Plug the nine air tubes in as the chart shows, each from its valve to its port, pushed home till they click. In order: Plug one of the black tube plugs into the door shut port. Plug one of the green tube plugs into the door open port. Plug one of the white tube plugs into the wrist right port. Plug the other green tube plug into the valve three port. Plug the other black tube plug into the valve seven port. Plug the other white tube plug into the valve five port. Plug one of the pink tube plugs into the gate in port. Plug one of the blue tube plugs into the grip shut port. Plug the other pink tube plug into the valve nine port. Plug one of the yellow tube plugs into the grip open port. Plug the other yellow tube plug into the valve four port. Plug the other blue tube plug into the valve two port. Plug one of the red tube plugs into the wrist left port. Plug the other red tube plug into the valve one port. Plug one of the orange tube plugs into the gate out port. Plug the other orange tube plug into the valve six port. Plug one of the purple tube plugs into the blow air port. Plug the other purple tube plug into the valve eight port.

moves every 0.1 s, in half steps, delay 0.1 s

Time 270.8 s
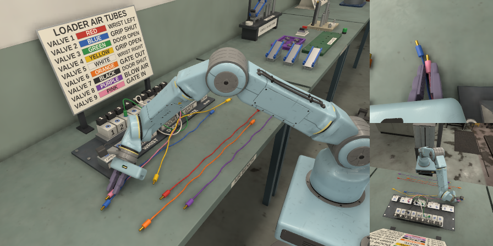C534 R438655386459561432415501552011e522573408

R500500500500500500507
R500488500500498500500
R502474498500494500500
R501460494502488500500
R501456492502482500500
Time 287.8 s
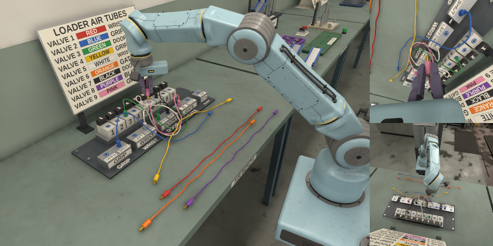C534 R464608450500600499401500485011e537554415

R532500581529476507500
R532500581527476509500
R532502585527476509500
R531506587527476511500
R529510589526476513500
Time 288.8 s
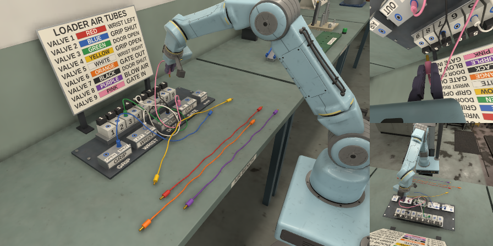C534 R478613500471586542418501442011e553545427

R491570559511486511500
R492566537507494505500
R492554517
R495540509500500502500
R498522504
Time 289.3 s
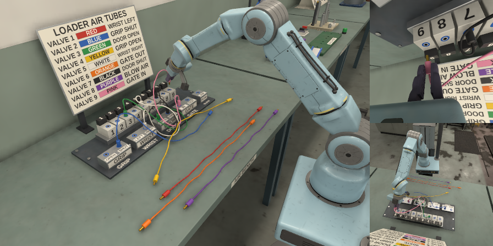C534 R477629514460579546425501434011e550553439

R500510502
hold
hold
R500506500500500502500
R500512500500500504500
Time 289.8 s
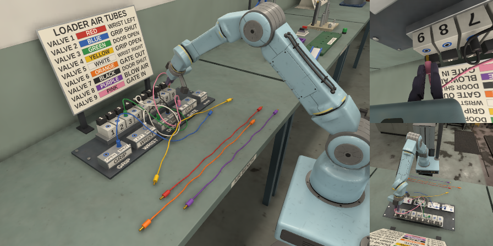C534 R476632515459579546425500434011e550554440

R500514500
R498516500
R498522498
R500528498
R498538500
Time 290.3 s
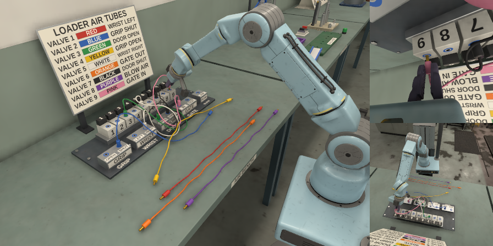C534 R476636514458578547425499434011e549555441

R498536500
R498534500
hold
hold
R498516500498500498500
R498508500498500500510
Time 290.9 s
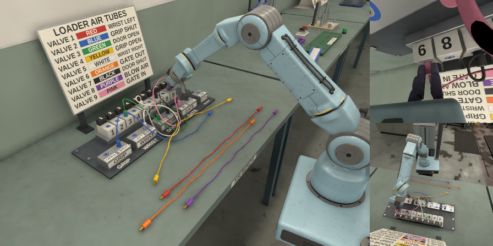C534 R476639514457576548425499434011e548556442

R498506500498500500507
hold
hold
R502498500
R501490494
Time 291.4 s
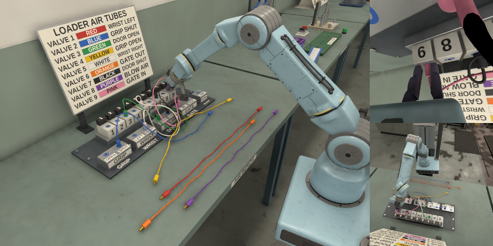C534 R476639514457577548425499434018e548556442

R503478488
R510460483
R518444482
R514420482498502498500
R508408481493506495500
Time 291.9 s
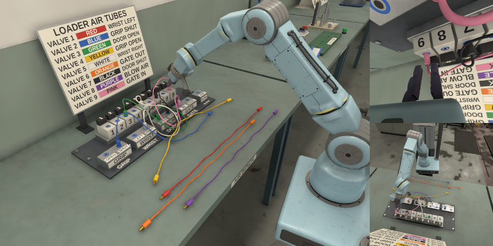C534 R478631511457577548425499434018e552550438

R499422462486512488500
R495442438478516483500
R489466423474518481500
R490484421474518481500
R488498419472518481500
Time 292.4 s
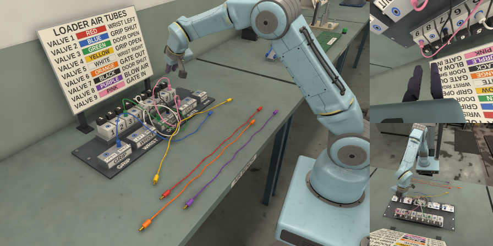C534 R479612498471587539418499443018e553545427

R490504421472518483500
R491508423472518483500
R491510423470518485500
R489514427468518486500
R489514429470518487500
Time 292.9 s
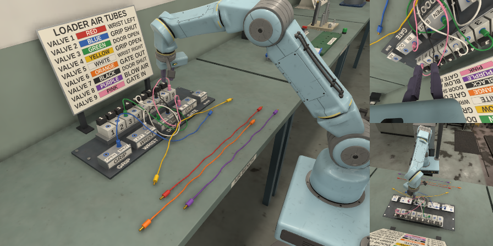C534 R476613477491598518409499458018e547547421

R489518429468518488500
R491518429468518488500
R492518432469518490500
R492520432469518492500
R492522432467518494500
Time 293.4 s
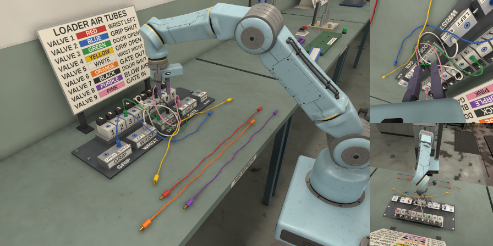C534 R474617457503599490403500475018e542551421

R492524432467516496500
R492524431467518496500
R492526432467518496500
R492528432468518498500
R492530432468518500500
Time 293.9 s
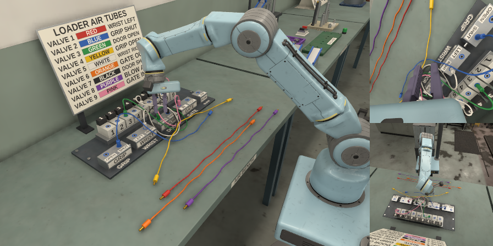C534 R472623438503591460400500492018e540554422

R492532431468518500500
R492536431468516500500
R492544431468516502500
R492548432468518504500
R493550440472516505500
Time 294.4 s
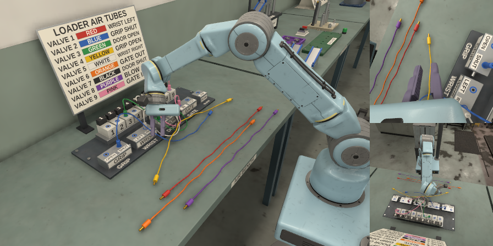C534 R470633419495575434400501509018e538556422

R494550450476514505500
R498542466484508502500
R502530480494504501500e487512495
R501516492498502502500e493506493
R500508496
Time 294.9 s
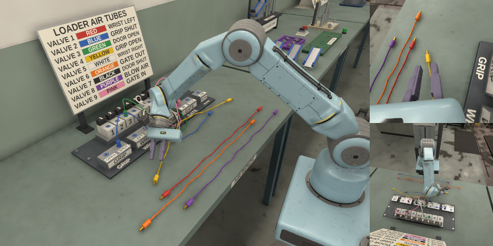C534 R469645407485562423402501519018e534560422

hold
hold
hold
hold
R501506490
R500514480
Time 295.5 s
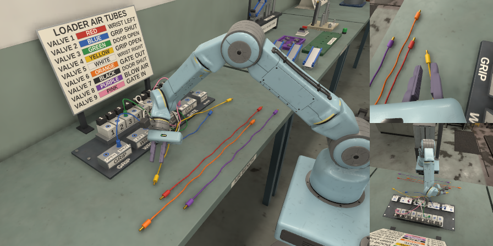C534 R469646406485561422402500520018e534560422

R498526468500498498500
R498534466
R497534474500498500500
R499528488
R500518498
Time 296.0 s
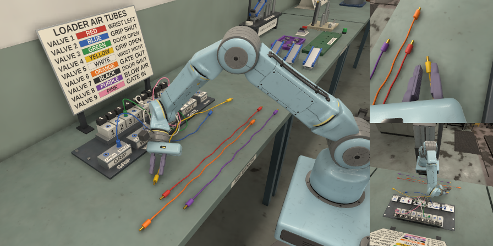C534 R469653399486561422402501518018e530564419

R500510500
R500506500
hold
hold
R500500500502500500482
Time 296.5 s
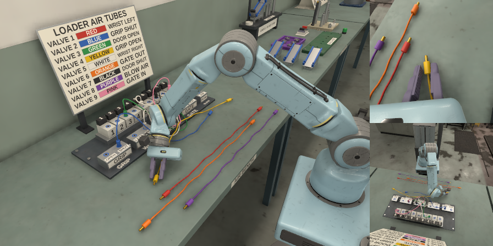C534 R469656399486561422402501518018e529565419

hold
R500500500500500500500
hold
hold
hold
